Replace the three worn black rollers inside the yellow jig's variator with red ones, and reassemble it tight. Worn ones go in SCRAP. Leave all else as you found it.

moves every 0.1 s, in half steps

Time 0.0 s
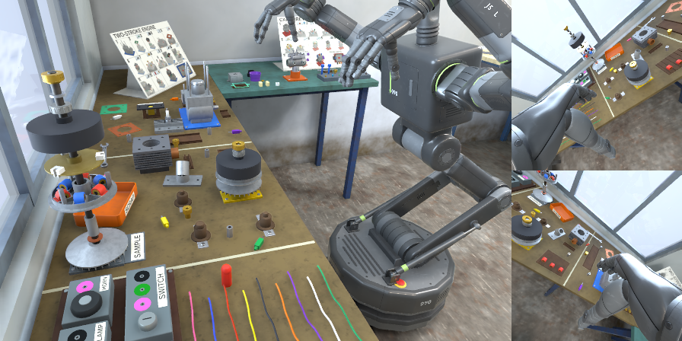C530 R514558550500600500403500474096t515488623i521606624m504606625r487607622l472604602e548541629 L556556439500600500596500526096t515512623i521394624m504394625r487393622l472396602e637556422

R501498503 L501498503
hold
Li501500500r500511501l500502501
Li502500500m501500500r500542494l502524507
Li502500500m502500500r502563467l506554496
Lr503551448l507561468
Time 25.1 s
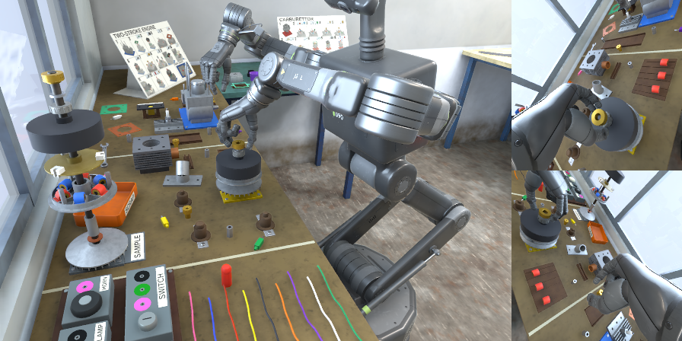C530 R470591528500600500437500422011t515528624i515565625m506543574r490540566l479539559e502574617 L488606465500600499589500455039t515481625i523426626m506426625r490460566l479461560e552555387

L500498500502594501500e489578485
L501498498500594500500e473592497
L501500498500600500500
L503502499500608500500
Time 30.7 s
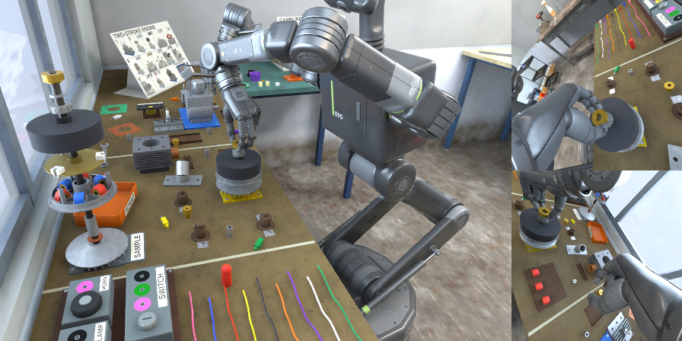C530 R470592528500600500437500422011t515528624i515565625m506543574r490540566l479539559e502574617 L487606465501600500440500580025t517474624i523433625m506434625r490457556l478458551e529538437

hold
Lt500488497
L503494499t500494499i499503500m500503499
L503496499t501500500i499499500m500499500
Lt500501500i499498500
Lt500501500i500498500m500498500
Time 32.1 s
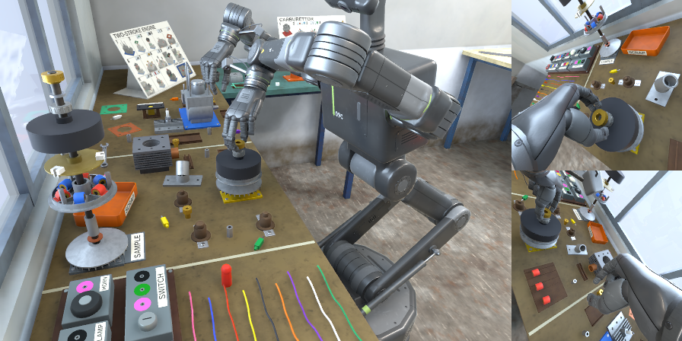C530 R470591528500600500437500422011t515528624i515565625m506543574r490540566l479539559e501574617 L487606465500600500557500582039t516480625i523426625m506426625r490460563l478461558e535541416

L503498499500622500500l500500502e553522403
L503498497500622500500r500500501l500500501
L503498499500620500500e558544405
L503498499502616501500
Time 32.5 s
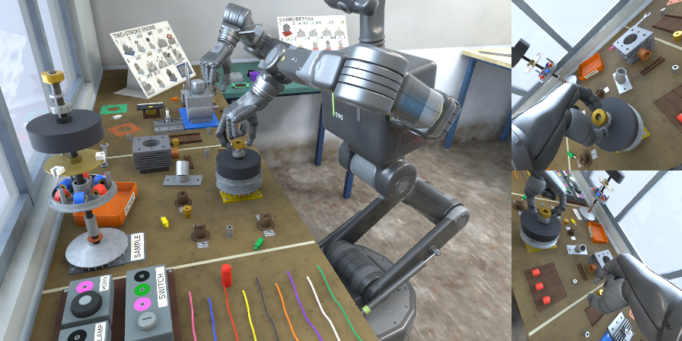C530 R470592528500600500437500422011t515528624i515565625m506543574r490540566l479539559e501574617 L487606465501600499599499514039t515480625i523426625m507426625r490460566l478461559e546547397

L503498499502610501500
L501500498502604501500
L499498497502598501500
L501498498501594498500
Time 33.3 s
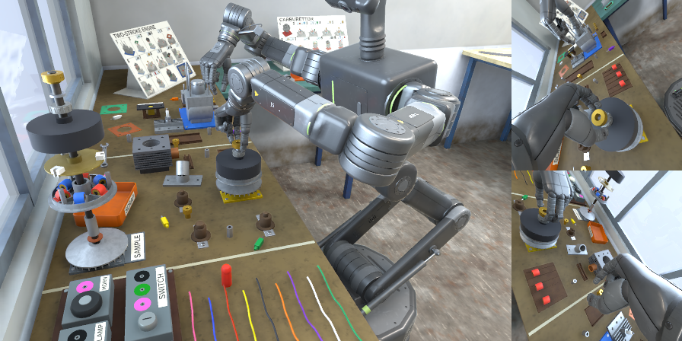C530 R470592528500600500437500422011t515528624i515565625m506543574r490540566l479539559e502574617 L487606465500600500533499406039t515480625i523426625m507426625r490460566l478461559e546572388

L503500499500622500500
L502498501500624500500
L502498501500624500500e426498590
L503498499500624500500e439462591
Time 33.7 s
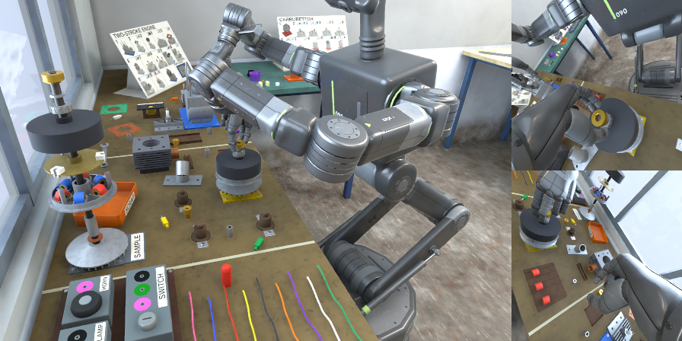C530 R470592528500600500437500422011t515528624i515565625m506543574r490540566l479539559e502574617 L487606465500600500453501412039t515480625i523426625m507426625r490460566l478461559e533577402

L503500499499624502500e449430593
L503498499499622502500t500496500i500503500m500504500e462416595
L503498499497618501500t500494500i500504500m500505500e476402596
L503496499497616501500i500504500m500505500e489388602
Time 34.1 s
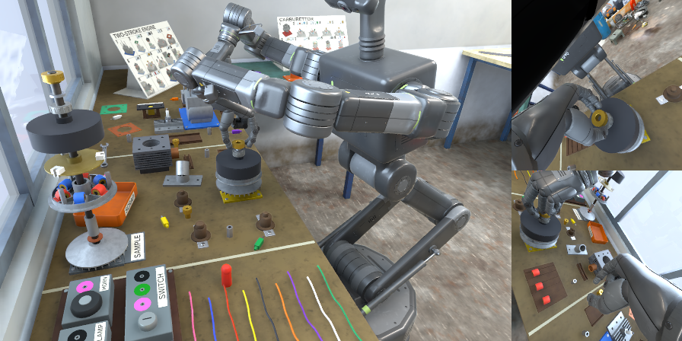C530 R470592528500600500437500422011t515528624i515565625m506543574r490540566l479539559e502574617 L488607465500600500403500474033t515477625i523429625m507429626r490460566l478461559e525563419

Re502500501 L501496498499616502500t500498500i500504500m500506500e504392597
L503496499500614500500t499501500i500504500m500505500e509418580
L503498497500580500500i500504500m500506500
L503498497500538500500i500505500m500500499
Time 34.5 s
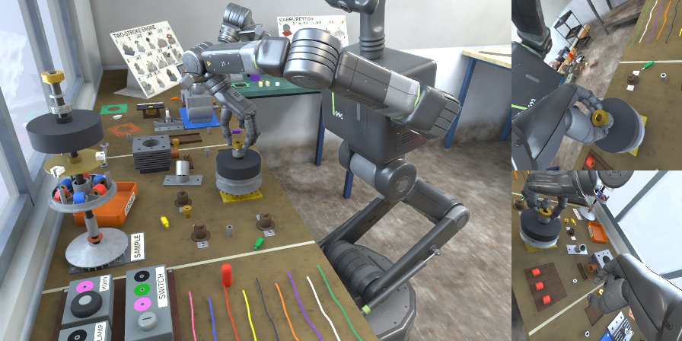C530 R470592528500600500437500422011t515528624i515565625m506543574r490540566l479539559e501574617 L488606465501600500410501543029t516477625i523433625m507434626r490460566l478461559e526546434

Li500505500
Lt500495499i500501500m500503499
Lt501489498i500502499m500507499r500500499l501500499
L502498501499480502500t501491498m500506499r500500497l501500497
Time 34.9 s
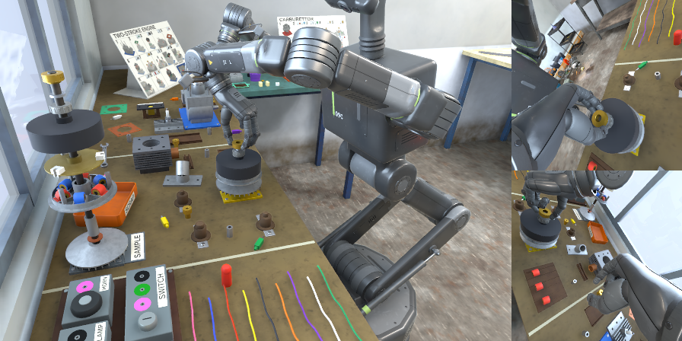C530 R470592528500600500437500422011t515528624i515565625m506543574r490540566l479539559e501574617 L488606465501600500412500547027t515476625i524435626m507434626r490460566l478461559e526546434

L502498501499436502500t501491498i499503499m499506498e494526478
L501500498500398500500t501490498i499504499m499507498r500500497l501500497e492556447
L501500498502380501500t501489498i499505499r500500497l501499498e500568419
L502498496502378501500l501499498
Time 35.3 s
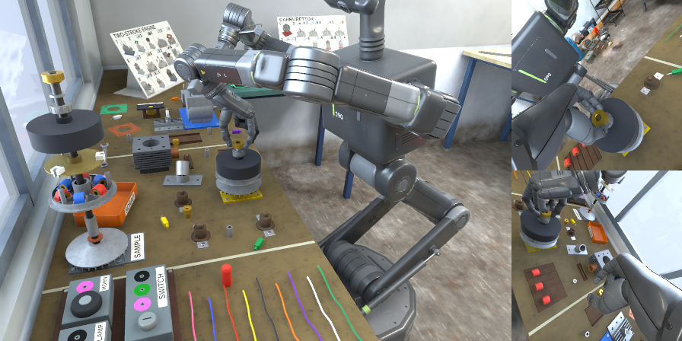C530 R470591528500600500437500422011t515528624i515565625m506543574r490540566l479539559e501574616 L487606465500600500400500492026t515475624i524434625m506434626r490460562l479461556e525554425

L503498497500376500500t501488497i499506498m500508497r500500497l500500498
L503498499500376500500t502487497i499507498m500509496l500500498e544520402
L503498497500376500500t502486497m500510496r500499497l500500498e556524395
L503498497502376501500l500499498
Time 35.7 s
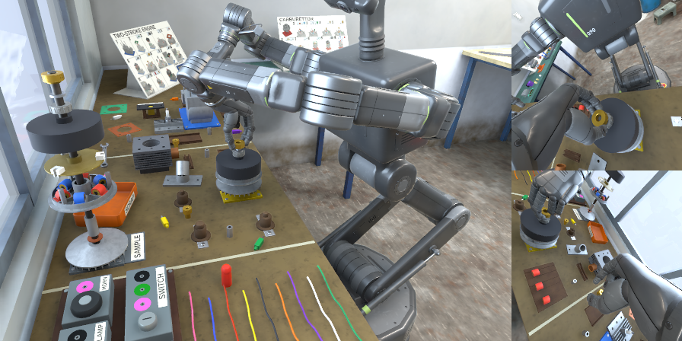C530 R470592528500600500437500422011t515528624i515565625m506543574r490540566l479539559e501574617 L487606465500600499439500421025t515475624i524435625m506435625r490460559l479460553e533559406

L503498497499376502500m500509497r500499498e578480414
L503498497499376502500e585454430
L503498497499376502500e582430455
L503498497501380503500r500499499l500499499e578408481
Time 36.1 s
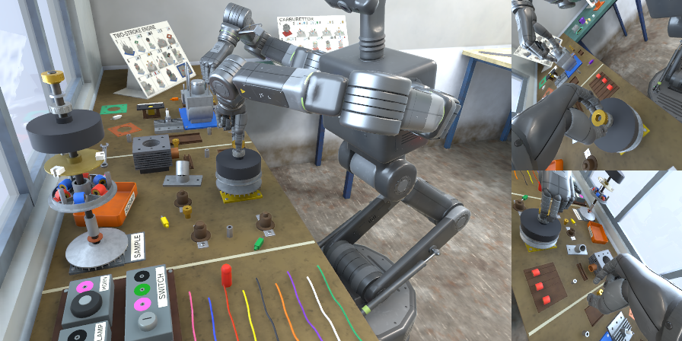C530 R470592528500600500437500422011t515528624i515565625m506543574r490540566l479539559e502574617 L487606465501600499519499402025t515475624i524435625m507435626r490459557l478459552e548552392

L505498498501390503500
L505498498499398502500e556360561
L506500501499404502500t502486496r499498499
L506500501499404502500e544328682
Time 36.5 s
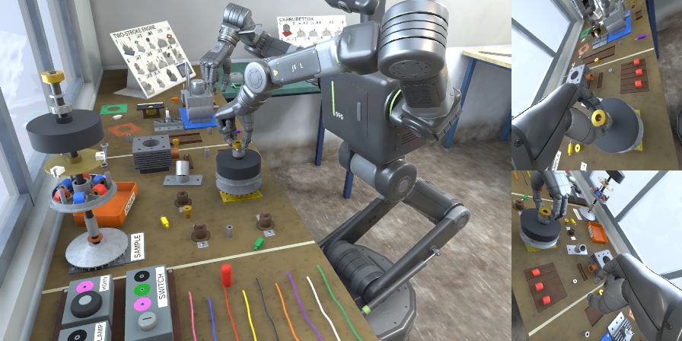C530 R470592527500600500437500422011t515528624i515565625m506543574r490540566l479539559e502574617 L487606465501600500578499438025t515475624i524435625m507435626r490458556l478458551e559527402

L506498501500412500500
L506498496498428499500
L506498496497446501500t505486497m499510496e521452644
L506498496497454501500e511480581
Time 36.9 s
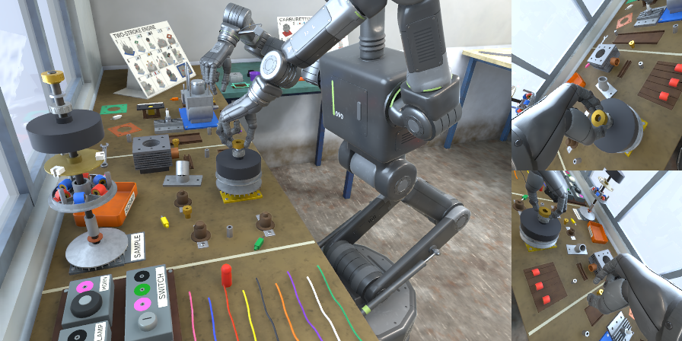C530 R470592528500600500437500422011t515528624i515565625m506543574r490540566l479539559e502574617 L487606465501600501599500483025t514475624i524435625m506435626r490457556l478458551e565506436

L505498498498454499500e503494538
L505498498500452500500e496498524
L504498500497432501500e487502529
L504498500497404501500e467512525
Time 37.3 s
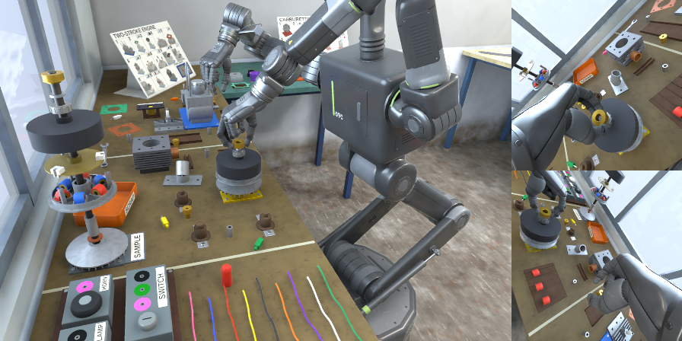C530 R470591527500600500437500422011t515528624i515565625m506543574r490540566l479539559e501574617 L487606465500600501598499519025t517475624i524435625m506435625r490457556l478458551e565506443

L504498500498384499500e444528515
L504498500498378499500e424544504
L504498502498376499500e410560496
L504496502498376499500e403574489
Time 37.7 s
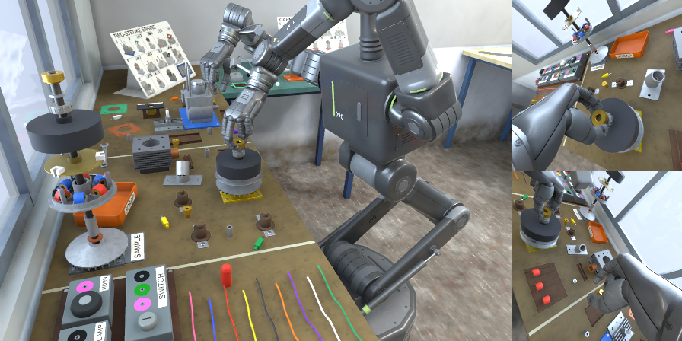C530 R470592528500600500437500422011t515528624i515565625m506543574r490540566l479539559e501574617 L487606465500600501555500584025t517475624i524435625m506435625r490457556l478458551e552513443

L504494502498376499500t501486497i499507498e401586482
L504494502500378500500e406596475
L504494502500376500500e412608471
L503494499501378498500e431598477
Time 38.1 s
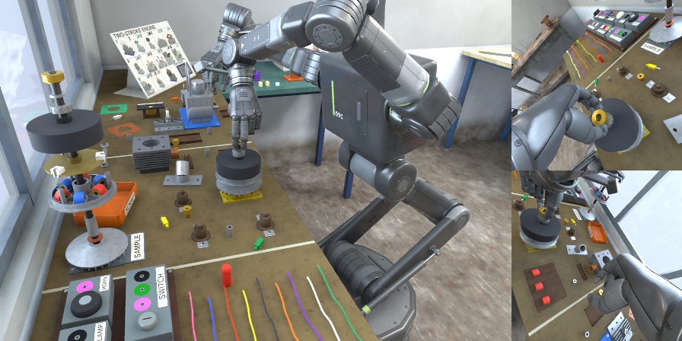C530 R470592528500600500437500422011t515528624i515565625m506543574r490540566l479539559e501574617 L487606465499600501474499597025t516474624i524434625m506435626r490457556l478458551e534531438

L503494499499414497500
L503492499498460499500
hold
hold
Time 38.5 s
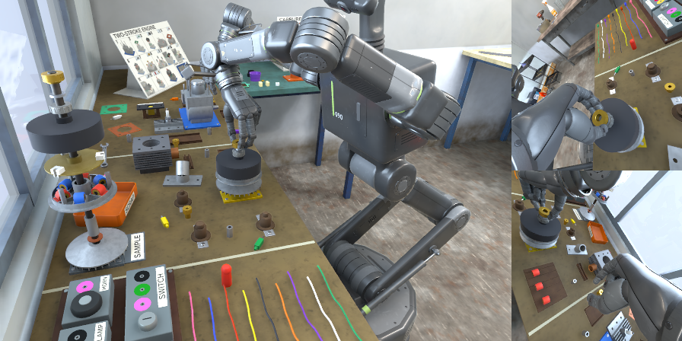C530 R470591528500600500437500422011t515528624i515565625m506543574r490540566l479539559e501574617 L487606465500600500440500580025t516474625i524434625m506435626r490457556l478458551e529538437

L503494499500500500500
hold
Lt500492498i499505499m500506498
L503496499t500499500i500501500m500501500
Lt500501500i500499500m500499500
Lt500501500i500498500m500499500
L503498499500518500500t500502500i500498500m500498500e498508490
L503500499500560500500t500502500i500497500m500498500e493524465
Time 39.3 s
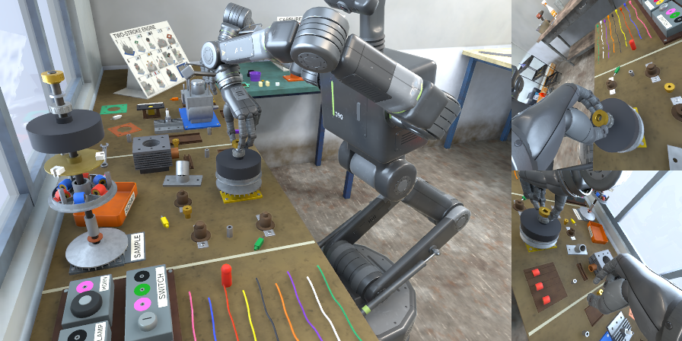C530 R470592528500600500437500422011t515528624i515565625m506543574r490540566l479539559e501574617 L487605465500600500443500582030t516477625i524432626m506432626r490457556l478458551e529539437

L503500497500600500500t500505500i500494500m500492499r500502502l500501502e496534439
L503498499500620500500t500503500i500495500m500494499r500501504l500501503
L503498499500622500500t499502500r500502507l501502506
L502498501500624500500l501501504
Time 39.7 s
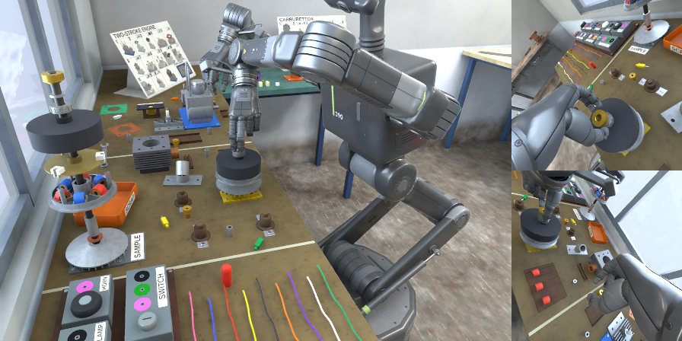C530 R470592527500600500437500422011t515528624i515565625m506543574r490540566l479539559e501574616 L487606465500600500512500599039t516480625i524427626m506426625r490458560l478460554e531542425

L503498499500622500500r500500504l500500503e539494423
L503498499500622500500r500500502l500500502
L503498499502624501500r500500502e553518403
L503498499502622501500
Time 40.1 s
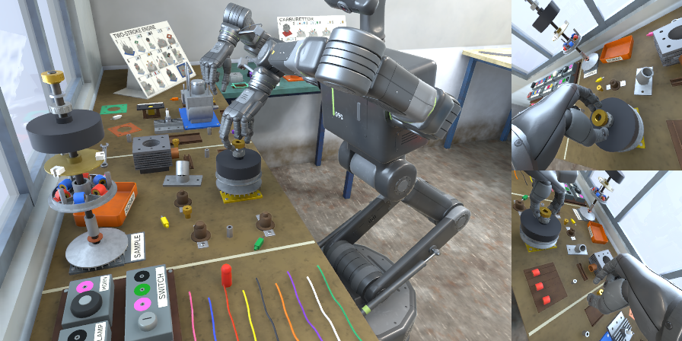C530 R470592528500600500437500422011t515528624i515565625m506543574r490540566l479539559e501574617 L487606465501600500582499557040t515481625i524426626m506426625r490459564l478460558e539543407

L503498499502620501500r500500502l501500501e560542402
L503498499500618500500r500501501
L503498499500612500500
L503498499502604501500r500501501l500501501e533554449
